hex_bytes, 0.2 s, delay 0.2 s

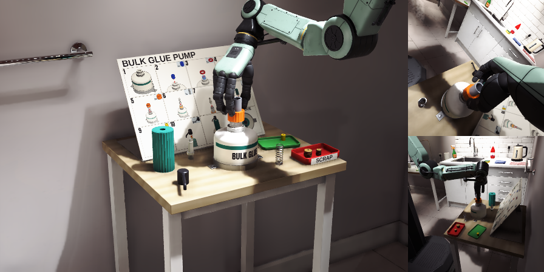R 82 443 1465, 0 100 -1, -63 0 -78, 50, tips 19 23 148, 31 91 150, 8 91 150, -13 48 79. Camera 607, 0 34 94, 100 1 0

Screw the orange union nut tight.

7FF7FE81780A7E681CA678017E08008007D38008007D8800800800800
